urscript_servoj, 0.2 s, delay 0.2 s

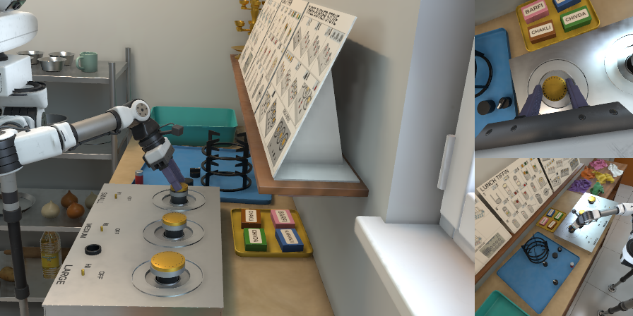R joints 85 94 -80 133 -107 77 -124, 686 -117 119, 53 -5 -85, -9 -100 0, 46. Torso joints 581. Base. Camera 767 -1458 667, 5 94 -33, 100 -4 5
servoj([1.4801, 1.6332, -1.3883, 2.3245, -1.8621, 1.3354, -2.1585])
rq_move(148)
set_torso([0.581])
set_base([0.000, 0.000, 0.0000])

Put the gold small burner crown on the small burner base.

servoj([1.4793, 1.6286, -1.4029, 2.3253, -1.8742, 1.3309, -2.1572])
rq_move(171)
